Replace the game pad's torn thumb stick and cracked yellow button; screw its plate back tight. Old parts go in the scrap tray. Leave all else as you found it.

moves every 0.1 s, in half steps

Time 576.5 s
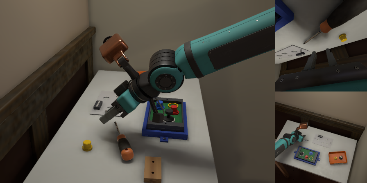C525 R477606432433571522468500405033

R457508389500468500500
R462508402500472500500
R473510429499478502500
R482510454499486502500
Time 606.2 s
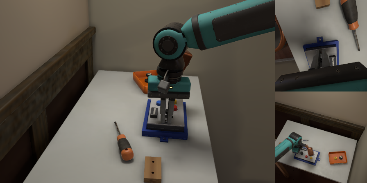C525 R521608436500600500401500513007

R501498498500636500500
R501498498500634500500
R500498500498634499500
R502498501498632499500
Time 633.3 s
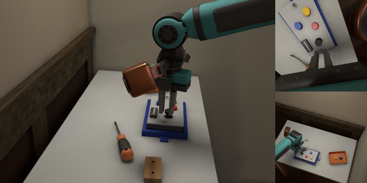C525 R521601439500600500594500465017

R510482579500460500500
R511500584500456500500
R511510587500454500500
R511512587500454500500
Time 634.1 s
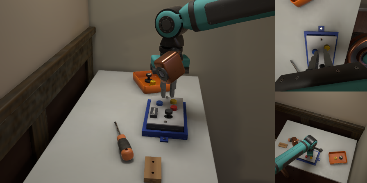C525 R524603468500600499598500519017

R506514552503472499500
R504512529500484500500
hold
R503500502500498500500
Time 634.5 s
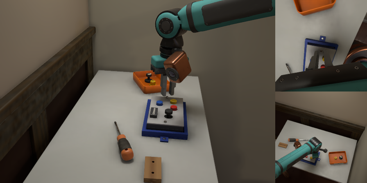C525 R525605476500600499595500532017

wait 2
R501498498
R501500498500496500500
R501502498500490500500
R501506498500478500500
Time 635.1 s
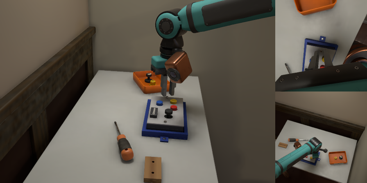C525 R525606476500600500594500534017

R501508498500470500500
R501508498500466500500
R500508500500470500500
R500504500502478501500
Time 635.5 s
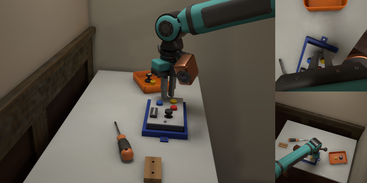C525 R525607476500600499586500551017

hold
R501498498
hold
R501498498500500500483
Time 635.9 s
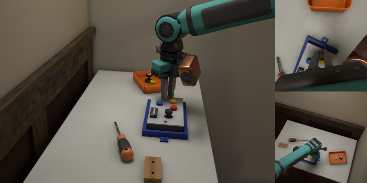C525 R525608476500600500583500555017

hold
hold
hold
R501498498500504500500
R501498498500524500500
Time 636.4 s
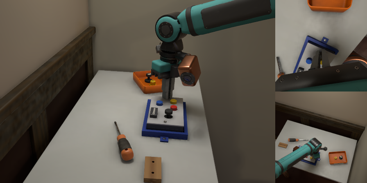C525 R525608476500600500584500555007

R501498498500550500500
R501498498500584500500
R501498498500612500500
R501498498500628500500
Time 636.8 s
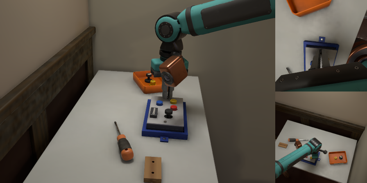C525 R525608476500600500599500515007

R501498498500634500500
R501498498500634500500
R501498498500636500500
R501498498500636500500
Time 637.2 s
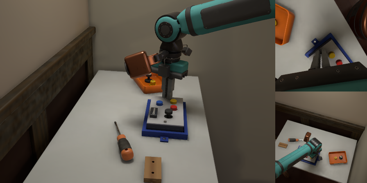C525 R525608476500600500578500437007

R501498498500636500500
R501498498500636500500
R501498498500636500500
R501498498500634500500
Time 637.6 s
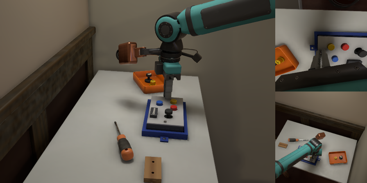C525 R525608476500600500505500400007

R501498498500634500500
R501498498500634500500
R501498498500636500500
R501498498500636500500
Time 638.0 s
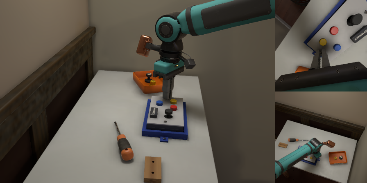C525 R525608476500600500430500429007

R501496498500636500500
R501498498500636500500
R501498498500634500500
R501498498500634500500
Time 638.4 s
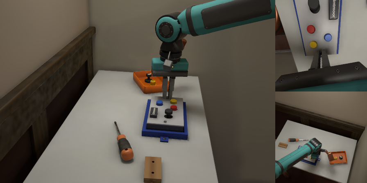C525 R525608476500600500400500504007

R501498498500634500500
R501498498500636500500
R501498498500636500500
R501498498500636500500
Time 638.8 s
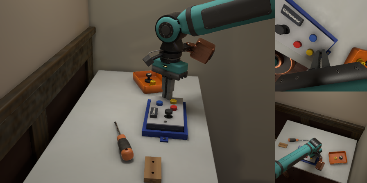C525 R525608476500600500436500577007

R501496498500632500500
R501496498500612500500
R501496498500586500500
R501498498500550500500
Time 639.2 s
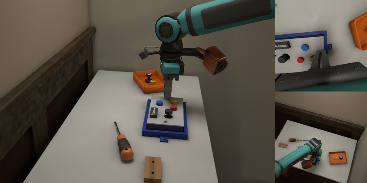C525 R525608476500600500501500600007

hold
hold
hold
R503496499500500500510
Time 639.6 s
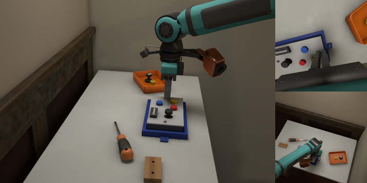C525 R525608476500600500511500599007

hold
hold
R501498498
R501498498500496500500
R501498498500476500500
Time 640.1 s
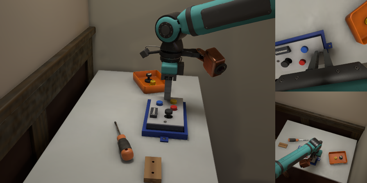C525 R525608476500600500510500599017

R501498498500450500500
R501498498500414500500
R501498498500388500500
R501496498500372500500
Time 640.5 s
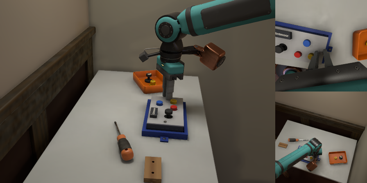C525 R525608476500600500458500591017

R501496498500366500500
R501498498502364501500
R501498498502364501500
R501498498502364501500
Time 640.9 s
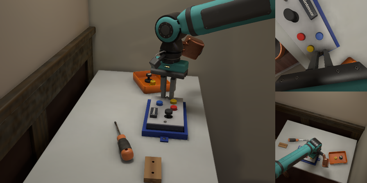C525 R525608476500600500405500531017

R501496498500364500500
R501498498500364500500
R501498498500366500500
R501498498501366503500
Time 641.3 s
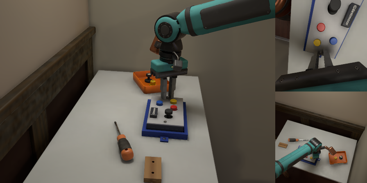C525 R525608476501600500413501450017

R501498498501366503500
R503496499499364502500
R503496499500364500500
R500496500500364500500
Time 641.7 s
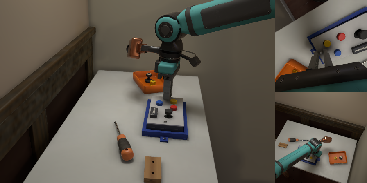C525 R525608476501600500479500402017

R500498500499366502500
R501498498499366502500
R501498498499366502500
R501498498500364500500
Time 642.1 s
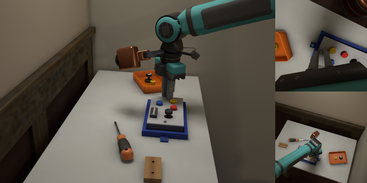C525 R525608476500600500557500418017

R501498498500364500500
R501498498498364499500
R501496498498364499500
R501496498498364499500
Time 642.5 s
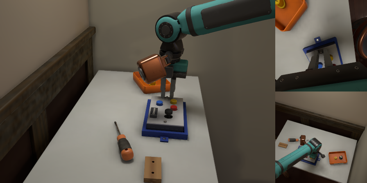C525 R525608476500600500599500488017

R503498499500368500500
R503498499500388500500
R501498498500414500500
R501496498501450498500
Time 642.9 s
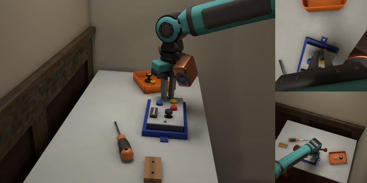C525 R525608476499600500586501551017

hold
hold
R501498498
hold
R500498500500500500483
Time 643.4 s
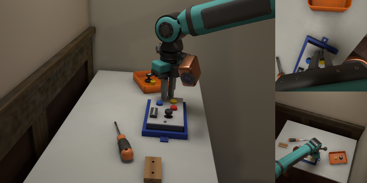C525 R525608476500600500583500555017

hold
hold
hold
R501498498500504500500
R501498498500524500500
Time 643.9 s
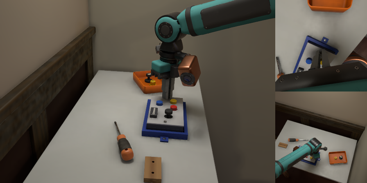C525 R525608476500600500583500555007

R501498498500550500500
R501498498500586500500
R501498498500612500500
R501498498500630500500
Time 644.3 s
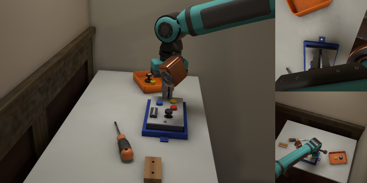C525 R525608476501600500599499514007

R501498498500634500500
R501498498502634501500
R501498498502634501500
R501498498502636501500
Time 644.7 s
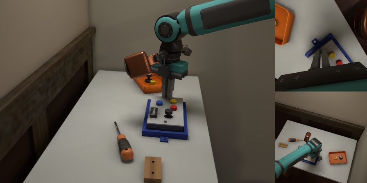C525 R525608476500600500578500437007

R501498498500636500500
R501498498502636501500
R501498498502634501500
R501498498500636500500
